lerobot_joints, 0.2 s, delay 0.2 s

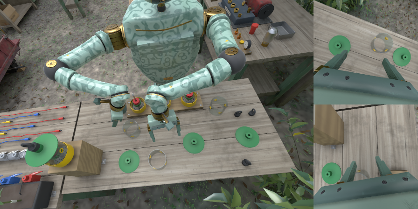R joints 110 53 -110 125 120 -127 16, 428 -313 935, 8 -46 -88, -99 -17 0, 57. L joints 107 0 -100 81 104 -97 -60, 556 -52 962, 41 6 -91, 13 -99 -1, 104. Torso joints 279. Base. Camera 758 -33 1581, -51 -7 -86, 8 99 -12
{"right_j1.pos": 110.3, "right_j2.pos": 52.5, "right_j3.pos": -110.0, "right_j4.pos": 124.5, "right_j5.pos": 119.9, "right_j6.pos": -126.7, "right_j7.pos": 16.3, "right_grip.pos": 51, "left_j1.pos": 107.3, "left_j2.pos": -0.4, "left_j3.pos": -100.3, "left_j4.pos": 80.7, "left_j5.pos": 104.0, "left_j6.pos": -97.3, "left_j7.pos": -59.6, "left_grip.pos": 95, "t1.pos": 278.6, "forward.pos": 0.0, "left.pos": 0.0, "turn_left.pos": 0.0}

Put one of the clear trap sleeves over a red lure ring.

{"right_j1.pos": 110.3, "right_j2.pos": 52.5, "right_j3.pos": -110.0, "right_j4.pos": 124.5, "right_j5.pos": 119.9, "right_j6.pos": -126.6, "right_j7.pos": 16.3, "right_grip.pos": 51, "left_j1.pos": 99.5, "left_j2.pos": -4.6, "left_j3.pos": -94.9, "left_j4.pos": 65.2, "left_j5.pos": 93.0, "left_j6.pos": -86.3, "left_j7.pos": -90.8, "left_grip.pos": 95, "t1.pos": 278.6, "forward.pos": 0.0, "left.pos": 0.0, "turn_left.pos": 0.0}
